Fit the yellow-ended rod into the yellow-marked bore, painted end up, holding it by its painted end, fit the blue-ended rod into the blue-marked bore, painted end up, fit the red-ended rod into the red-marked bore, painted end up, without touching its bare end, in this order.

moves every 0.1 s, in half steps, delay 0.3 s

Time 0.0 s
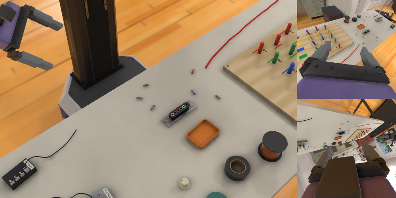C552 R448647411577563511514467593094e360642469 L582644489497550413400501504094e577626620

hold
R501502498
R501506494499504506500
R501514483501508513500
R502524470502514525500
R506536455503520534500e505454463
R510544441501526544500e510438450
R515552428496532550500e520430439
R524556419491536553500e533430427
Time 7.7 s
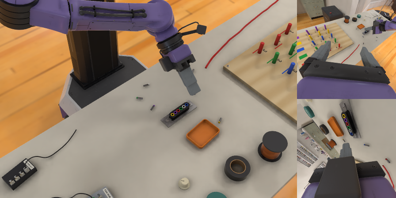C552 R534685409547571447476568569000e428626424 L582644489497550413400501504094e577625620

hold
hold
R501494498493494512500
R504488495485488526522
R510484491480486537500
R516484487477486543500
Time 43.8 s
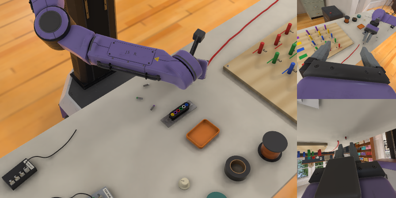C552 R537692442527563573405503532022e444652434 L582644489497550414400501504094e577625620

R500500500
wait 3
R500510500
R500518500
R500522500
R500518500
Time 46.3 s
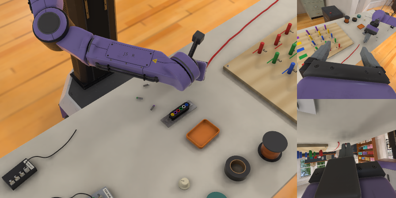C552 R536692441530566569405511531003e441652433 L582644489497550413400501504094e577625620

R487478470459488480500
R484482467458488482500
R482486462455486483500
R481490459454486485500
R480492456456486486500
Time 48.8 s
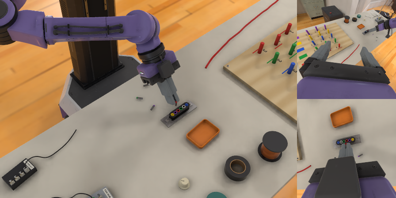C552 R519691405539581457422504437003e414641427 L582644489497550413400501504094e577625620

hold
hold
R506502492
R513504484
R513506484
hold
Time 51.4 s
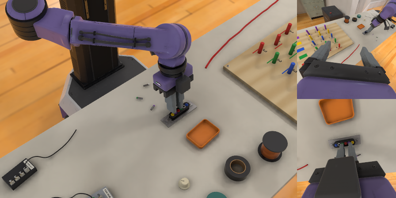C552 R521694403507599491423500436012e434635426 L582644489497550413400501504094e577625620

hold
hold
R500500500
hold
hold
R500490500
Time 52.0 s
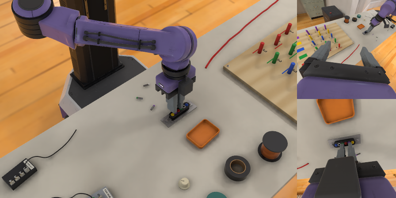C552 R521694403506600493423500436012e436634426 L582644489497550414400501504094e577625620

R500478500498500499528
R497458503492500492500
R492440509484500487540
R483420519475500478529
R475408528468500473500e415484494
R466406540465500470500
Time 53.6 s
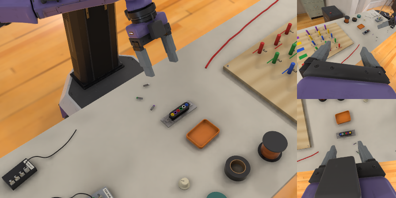C552 R511668414534584459423500436070e409628426 L582644489497550413400501504094e577625620

hold
hold
hold
hold
hold
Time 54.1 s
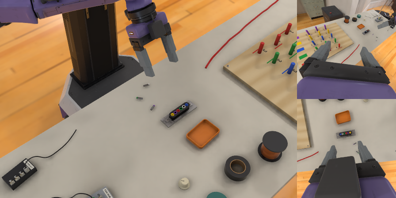C552 R511668414534584459423500436070e409628426 L582644489497550413400501504094e577625620

hold
hold
hold
hold
hold
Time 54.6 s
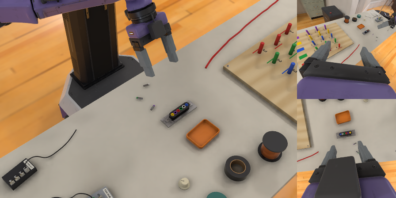C552 R511668414534584459423500436070e409628426 L582644489497550413400501504094e577625620

done
